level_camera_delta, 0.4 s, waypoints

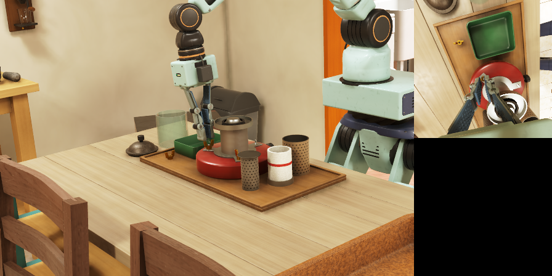R -35 451 1558, 10 99 -4, 79 -5 61, 11. Base. Camera 547, -2 29 96, 100 7 0

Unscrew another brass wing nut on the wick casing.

R500501500510607494500 B500500500
